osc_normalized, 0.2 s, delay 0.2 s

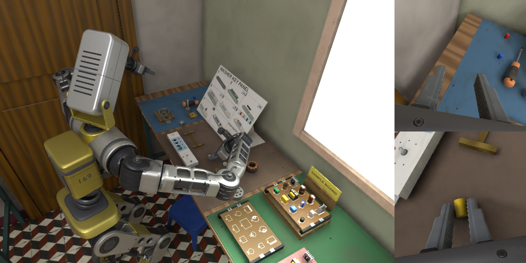R 481 -144 18, -22 63 -75, 94 33 0, 19. L 559 457 200, 81 1 -59, 1 -100 -1, 40. Base. Camera -186 -773 932, 51 57 -64, 74 -67 0

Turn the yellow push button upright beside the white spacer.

[0.000, 0.000, 0.000, 0.000, 0.000, 0.000, 0.81, 0.000, 0.000, 0.000, 0.000, 0.000, 0.000, 0.28, 0.000, 0.000, 0.000]
